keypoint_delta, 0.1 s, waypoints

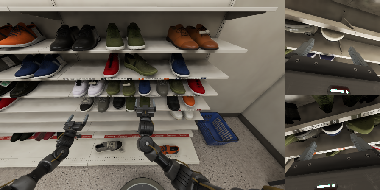R 18 486 475, 0 0 100, -100 0 0, 109. L -508 641 460, -4 0 100, -100 0 -4, 110. Base. Head 0 42. Camera 1375, 0 67 74, 100 0 0

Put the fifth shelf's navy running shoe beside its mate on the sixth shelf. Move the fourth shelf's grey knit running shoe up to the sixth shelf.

R500500560500499500500501500 L498501546500499500500501500 E504499
